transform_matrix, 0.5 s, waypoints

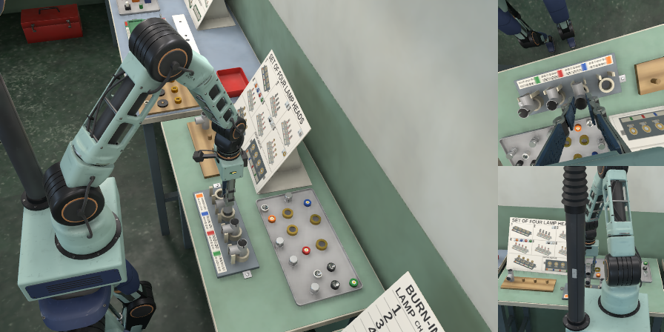R 401 157 111, -1 0 -100, -4 100 0, 25. Base. Camera 203 -697 1182, 20 65 -73, 97 -25 4
matrix: -0.999 -0.041 -0.007 0.401 -0.041 0.999 -0.004 0.157 0.007 -0.004 -1.000 0.111; gripper: 0.025
base: 0.000 0.000 0.000

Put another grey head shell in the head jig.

matrix: -0.999 -0.041 -0.006 0.401 -0.041 0.999 -0.002 0.158 0.006 -0.002 -1.000 0.101; gripper: 0.016
